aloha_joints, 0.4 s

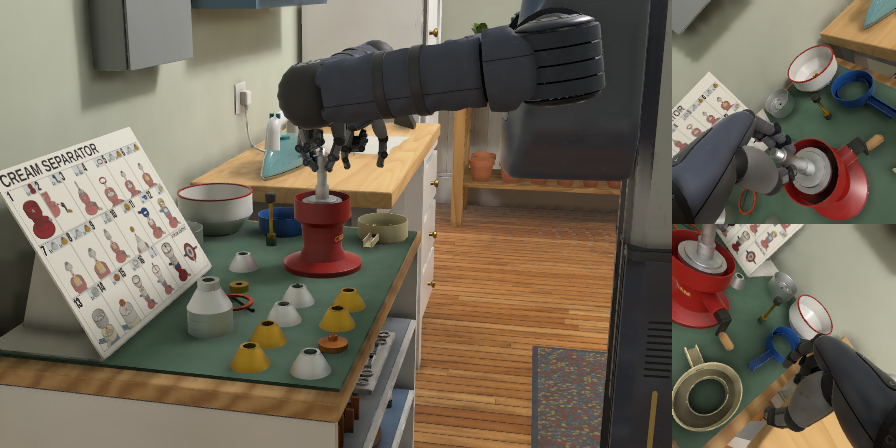R joints 90 100 -104 119 85 -41 -4, 425 -413 158, 0 -1 -100, 92 40 0, 37, tips 15 11 125, 15 83 126, 7 43 74, -10 40 66, -21 39 60. L joints 81 -3 -88 100 42 -92 88, 464 -162 204, 3 -3 -100, -98 21 -3, 10, tips 15 -34 124, 25 -60 125, 6 -57 125, -10 -43 56, -22 -42 51. Torso joints 707. Base. Camera 156 1319 517, 18 -95 -27, -98 -19 0
[1.413, -0.053, -1.529, 1.738, 0.736, -1.612, 1.542, 0.10, 0.015, -0.034, 0.124, 0.025, -0.060, 0.125, 0.006, -0.057, 0.125, -0.010, -0.043, 0.056, -0.022, -0.042, 0.051, 1.570, 1.737, -1.814, 2.080, 1.485, -0.709, -0.076, 0.39, 0.015, 0.011, 0.125, 0.015, 0.083, 0.126, 0.007, 0.043, 0.074, -0.010, 0.040, 0.066, -0.021, 0.039, 0.060, 0.707, 0.000, 0.000, 0.000]

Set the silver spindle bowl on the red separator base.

[1.400, -0.050, -1.554, 1.737, 0.720, -1.593, 1.555, 0.00, 0.016, -0.045, 0.120, 0.023, -0.052, 0.123, 0.006, -0.053, 0.123, -0.010, -0.042, 0.056, -0.021, -0.041, 0.051, 1.568, 1.736, -1.817, 2.080, 1.482, -0.704, -0.075, 0.39, 0.015, 0.011, 0.125, 0.016, 0.083, 0.126, 0.007, 0.044, 0.073, -0.010, 0.040, 0.066, -0.021, 0.040, 0.059, 0.709, 0.000, 0.000, 0.000]
